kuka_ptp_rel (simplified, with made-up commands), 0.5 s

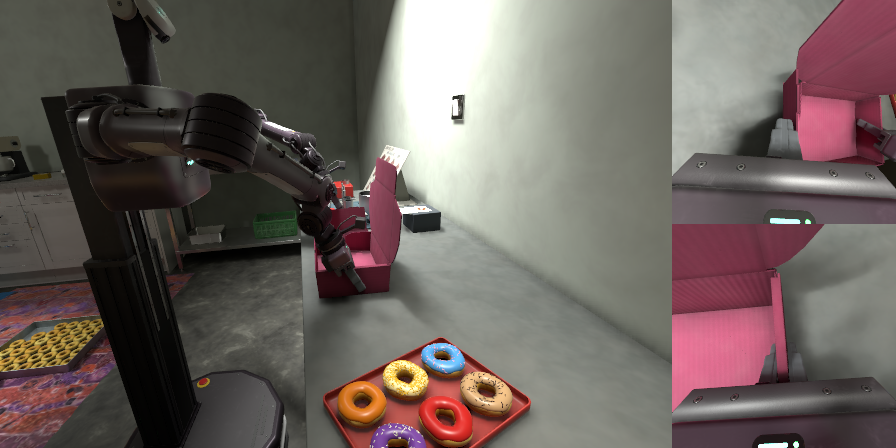R joints 89 34 -118 102 -49 -32 -30, 536 -130 28, 47 1 -88, 3 -100 1, 9. L joints 94 68 -110 116 -38 -10 -45, 518 192 127, 46 -37 -81, -4 -92 40, 0. Torso joints 732. Base. Camera 470 -850 431, 2 95 -31, 100 -4 -6

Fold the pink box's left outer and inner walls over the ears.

R: PTP_REL {A1 -0.10, A2 -0.04, A3 -0.07, A4 -0.02, A5 0.13, A6 -0.13, A7 -0.02}
R: GRIP(0.0)
L: PTP_REL {A1 3.95, A2 -23.96, A3 1.66, A4 -1.32, A5 -20.33, A6 -15.53, A7 24.27}
L: GRIP(15.0)
SET_torso({t1 1.2})
